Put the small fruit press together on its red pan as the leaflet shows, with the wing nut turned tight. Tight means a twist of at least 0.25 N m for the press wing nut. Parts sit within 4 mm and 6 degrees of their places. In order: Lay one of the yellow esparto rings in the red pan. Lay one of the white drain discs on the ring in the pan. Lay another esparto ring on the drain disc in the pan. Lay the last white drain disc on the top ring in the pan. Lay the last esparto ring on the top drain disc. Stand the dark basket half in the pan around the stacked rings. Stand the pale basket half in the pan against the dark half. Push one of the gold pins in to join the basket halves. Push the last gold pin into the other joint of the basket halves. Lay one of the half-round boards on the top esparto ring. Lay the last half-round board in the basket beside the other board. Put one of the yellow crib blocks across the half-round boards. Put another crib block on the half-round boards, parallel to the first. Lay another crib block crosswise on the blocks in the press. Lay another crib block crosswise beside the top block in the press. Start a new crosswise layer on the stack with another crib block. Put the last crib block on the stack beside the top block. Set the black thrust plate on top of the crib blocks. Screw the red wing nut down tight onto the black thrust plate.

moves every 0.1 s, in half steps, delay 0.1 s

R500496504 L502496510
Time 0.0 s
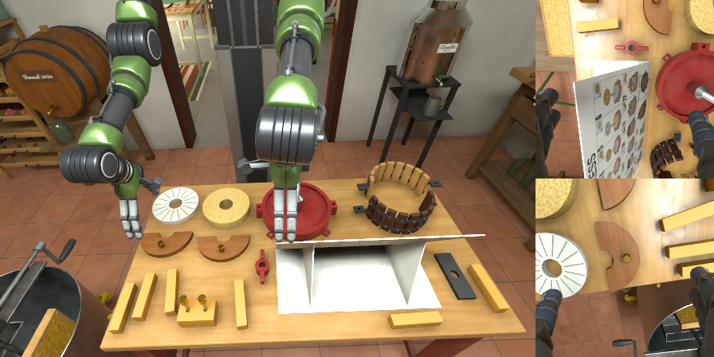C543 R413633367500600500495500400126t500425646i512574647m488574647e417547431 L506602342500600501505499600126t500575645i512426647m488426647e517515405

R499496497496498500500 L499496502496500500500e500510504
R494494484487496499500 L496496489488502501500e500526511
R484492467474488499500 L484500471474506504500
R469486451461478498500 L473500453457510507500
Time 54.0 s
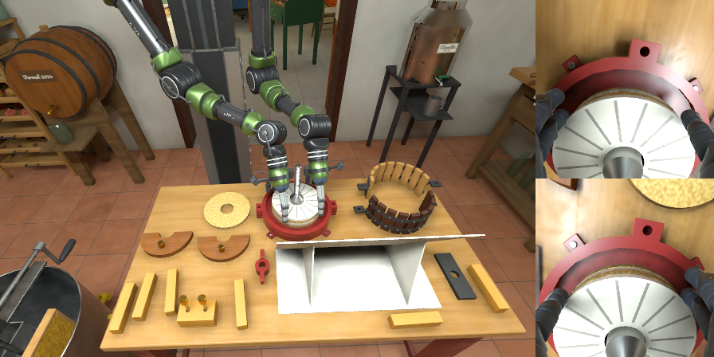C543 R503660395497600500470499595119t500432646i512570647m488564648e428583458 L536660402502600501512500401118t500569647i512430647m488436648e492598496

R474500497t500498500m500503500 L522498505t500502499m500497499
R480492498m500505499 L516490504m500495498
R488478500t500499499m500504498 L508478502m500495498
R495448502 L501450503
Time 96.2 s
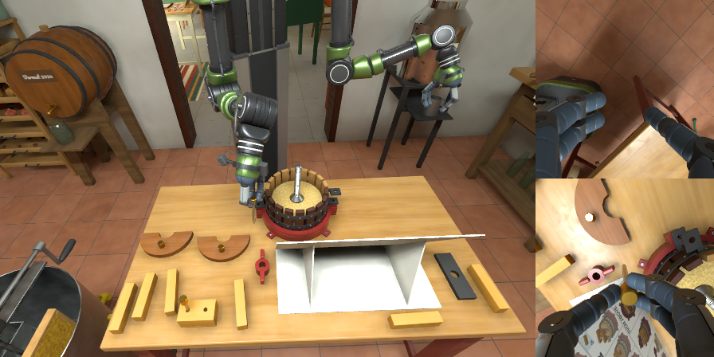C543 R487627376499600498531502595007t500489645i512510647m488514647e458597469 L657626484500600500558500419040t500529646i512473647m488472647e566598511

R502482631503488498500
R499486604503490498500
R496490573502492499500
R497496540
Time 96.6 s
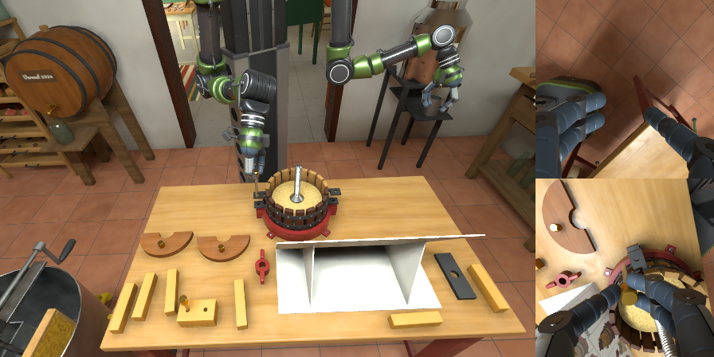C543 R487624396500600499524501597007t500489645i512510647m488514647e447593483 L657626484500600500558500419040t500529646i512473647m488472647e567598511

R499500517
hold
hold
hold
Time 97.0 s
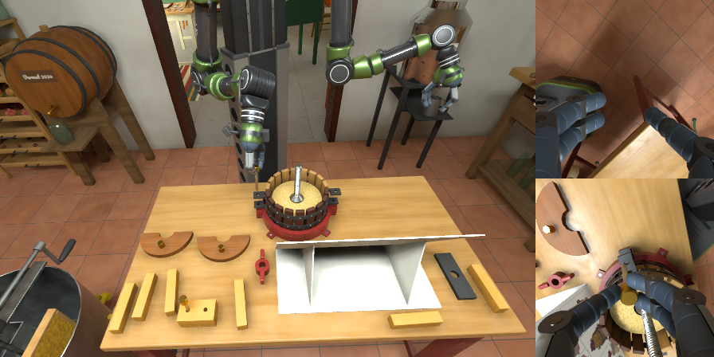C543 R487624398500600500524500597007t500489645i512510647m488514647e445592484 L657626484500600500558500419040t500529646i512473647m488472647e566598511

R498500501503500498500
R496504500507500496500
R494508499508500495500
R494512499508500495500
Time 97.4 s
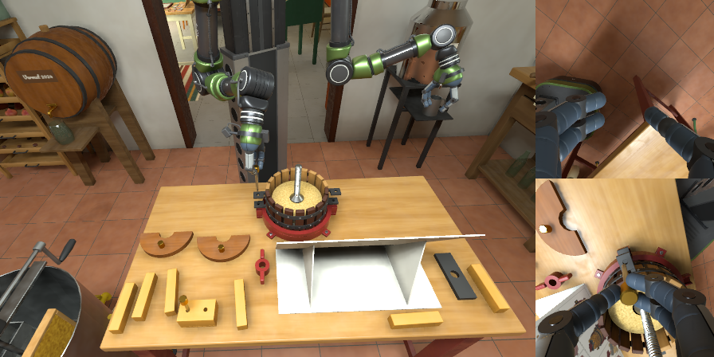C543 R487625398502600503524497597007t500489645i512510647m488514647e447592484 L657626484500600500558500419040t500529646i512473647m488472647e566598511

R494518499
R497524499503500498500
R498528501t500511496m500488495
R499532503
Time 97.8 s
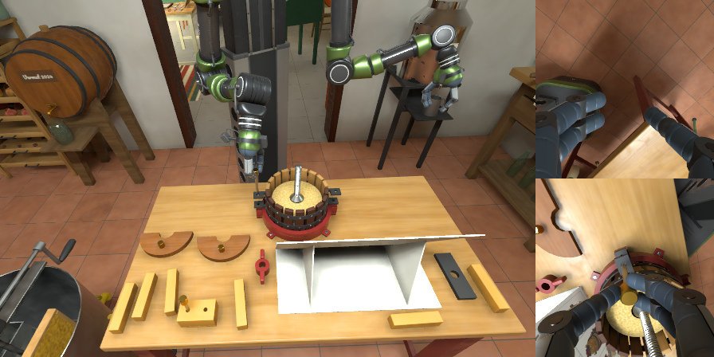C543 R487629398503600506524494597007t500488645i512510647m488514647e448592485 L657626484500600500558500419040t500529646i512473647m488472647e566598511

R499538503
R498546501
R498548501
R497548502
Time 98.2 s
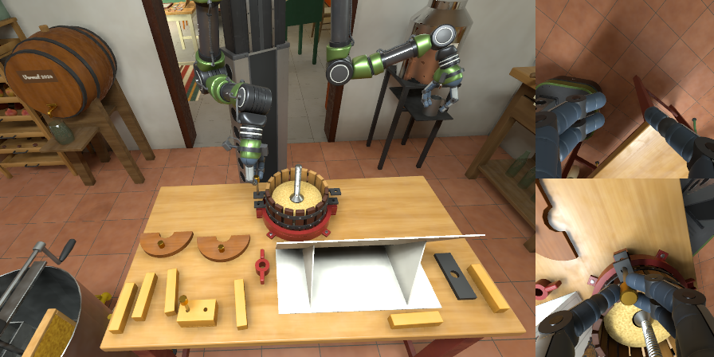C543 R487637398503600506524493597007t500488645i512510647m488514647e447592486 L657626484500600500558500419040t500529646i512473647m488472647e566598511

R497546502
R498542501
R498538501
R498536501
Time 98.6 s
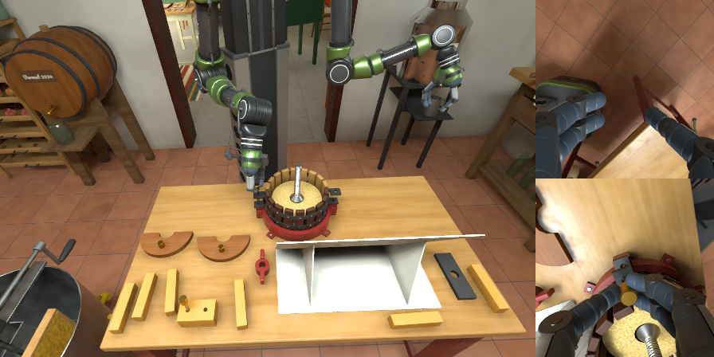C543 R487645398503600506524494597007t500488645i512510647m488514647e447591487 L657626484500600500558500419040t500529646i512473647m488472647e566598511

R498530501
R498520501
R498510501
hold
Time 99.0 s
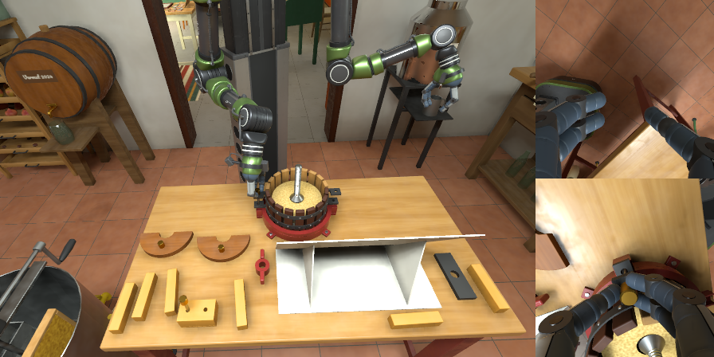C543 R487649398503600506524494597006t500489645i512510647m488514647e447591487 L657626484500600500558500419040t500529646i512473647m488472647e566598511

hold
R498500501
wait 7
Rt500510496i500492497
Rt500505498i500496498m500494498
Rt500499500i500501500m500501500
Rt500498500i500502500m500502500
Rt500497500i500503500m500502500
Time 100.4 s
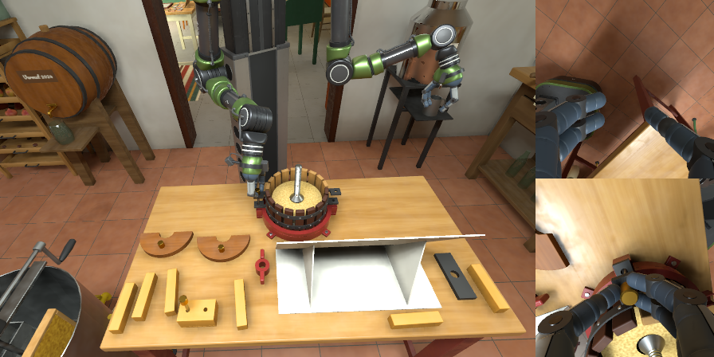C543 R487649398503600506524494597010t500487645i512512647m488516647e447591487 L657626484500600500558500419040t500529646i512473647m488472647e566598511

Rt500496500i500504500m500503500
Rt500493500i500509500m500506500
Ri500507500
Rm500502500
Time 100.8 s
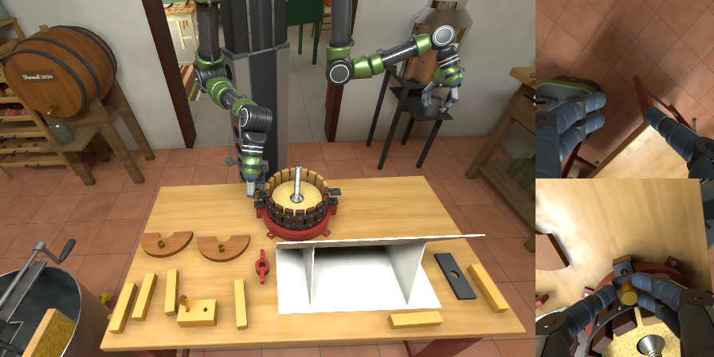C543 R487649398503600506524494597022t500481645i512519647m488521647e447591487 L657626484500600500558500419040t500529646i512473647m488472647e566598511

Rm500499500
hold
R498494501
R498488501
R502470496
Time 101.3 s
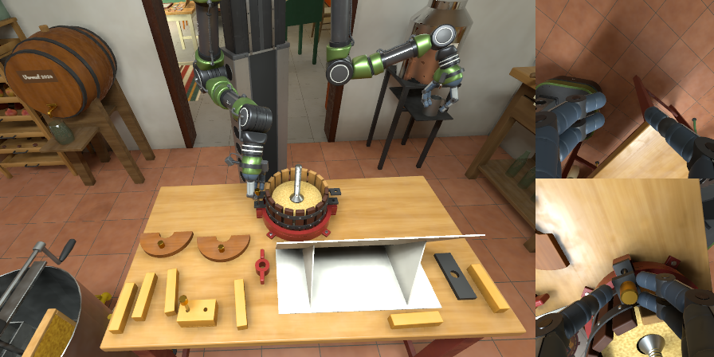C543 R487648398503600506524494597024t500479645i512520647m488520647e447591487 L657626484500600500558500419040t500529646i512473647m488472647e566598511

R506452487
R517442463500502500500
R529444437499504503500
R538460406499508503500
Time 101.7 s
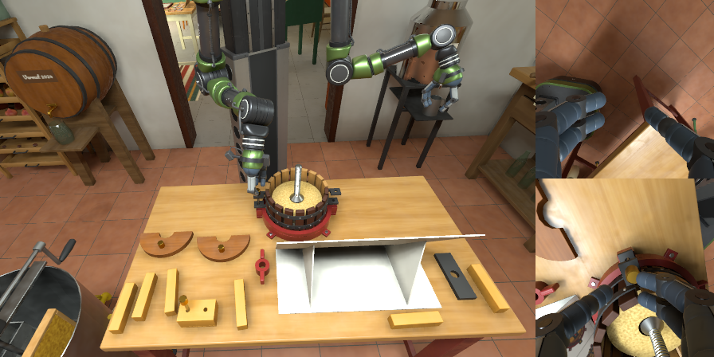C543 R489639392503600505525494597024t500479645i512520647m488520647e450594481 L657626484500600500558500419040t500529646i512473647m488472647e566598511

R540476380499510503500
R523494367498512501500
R498502365497512502500
R461510371495514503500
